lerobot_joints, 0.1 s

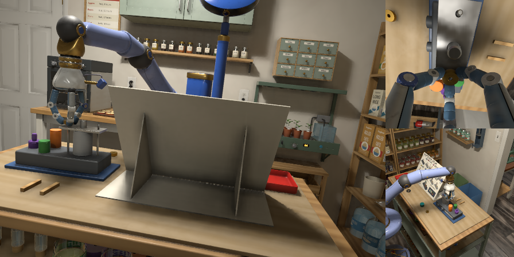R joints 11 41 20 52 -14 90 6, 627 -12 155, 0 -1 -100, 100 -1 0, 21, tips 0 -17 146, 16 10 146, -16 9 146. Torso joints 499. Base. Camera 1144 658 313, -87 -45 -18, -47 88 11
{"j1.pos": 10.5, "j2.pos": 40.6, "j3.pos": 20.5, "j4.pos": 51.5, "j5.pos": -13.5, "j6.pos": 89.6, "j7.pos": 5.8, "grip.pos": 15, "thumb_x.pos": 0.0, "thumb_y.pos": -17.4, "thumb_z.pos": 146.2, "index_x.pos": 16.1, "index_y.pos": 10.2, "index_z.pos": 146.1, "middle_x.pos": -16.4, "middle_y.pos": 9.2, "middle_z.pos": 146.0, "t1.pos": 498.7, "forward.pos": 0.0, "left.pos": 0.0, "turn_left.pos": 0.0}

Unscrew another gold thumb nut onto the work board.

{"j1.pos": 13.5, "j2.pos": 41.7, "j3.pos": 28.0, "j4.pos": 51.2, "j5.pos": -18.7, "j6.pos": 90.7, "j7.pos": -22.6, "grip.pos": 4, "thumb_x.pos": 0.0, "thumb_y.pos": -10.4, "thumb_z.pos": 143.1, "index_x.pos": 6.9, "index_y.pos": 2.5, "index_z.pos": 141.1, "middle_x.pos": -6.2, "middle_y.pos": 4.5, "middle_z.pos": 141.0, "t1.pos": 498.7, "forward.pos": -0.1, "left.pos": 0.1, "turn_left.pos": 0.0}
